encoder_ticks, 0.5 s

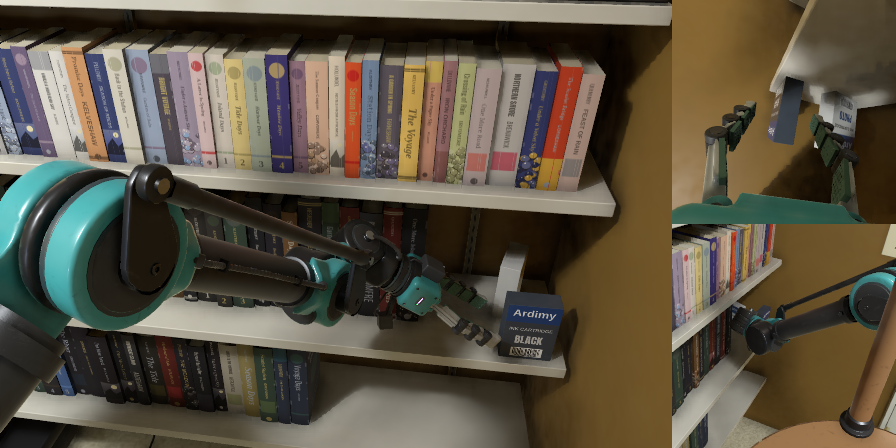R joints -112 66 130 -53 64 71, 27 883 79, 49 68 -54, -81 58 -1, 81. Camera 456 271 722, -68 50 -54, 59 80 0
768,2797,3525,1448,2775,2858,81

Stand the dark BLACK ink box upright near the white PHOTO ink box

796,2858,3465,1443,2763,2857,77
